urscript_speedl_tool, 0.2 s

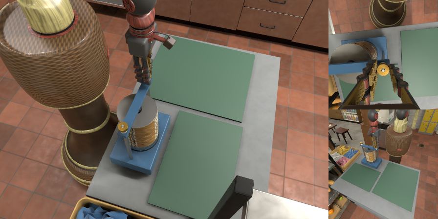R -59 657 559, 0 100 0, 36 0 93, 27. Base. Camera 959, 0 84 54, 100 0 0

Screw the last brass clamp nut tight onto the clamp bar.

speedl(in_tool([0.001, 0.002, 0.001, 0.00, 0.00, 0.00]), a=5)
rq_move(182)
set_base([0.000, 0.000, 0.00])
